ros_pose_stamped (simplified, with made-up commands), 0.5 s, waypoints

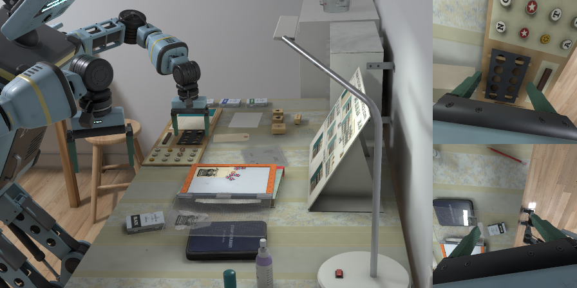R 438 -337 253, -2 -2 -100, -94 -35 2, 110. L 465 365 36, -1 0 -100, -100 -1 1, 96. Base. Camera 936 -1486 808, -19 90 -40, 98 17 -7
right_pose: {position: {x: 0.4376, y: -0.3368, z: 0.2533}, orientation: {x: 0.821, y: -0.571, z: 0.000, w: 0.014}}
right_gripper: {position: 0.1098}
left_pose: {position: {x: 0.4653, y: 0.3648, z: 0.0364}, orientation: {x: 0.709, y: -0.705, z: -0.004, w: 0.003}}
left_gripper: {position: 0.0959}
base: {forward: 0.0000, left: 0.0000, turn_left: 0.000}

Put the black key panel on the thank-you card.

right_pose: {position: {x: 0.4377, y: -0.3368, z: 0.2536}, orientation: {x: 0.821, y: -0.571, z: 0.000, w: 0.014}}
right_gripper: {position: 0.1100}
left_pose: {position: {x: 0.4655, y: 0.3651, z: 0.0265}, orientation: {x: 0.709, y: -0.705, z: -0.003, w: 0.002}}
base: {forward: 0.0001, left: 0.0000, turn_left: 0.000}
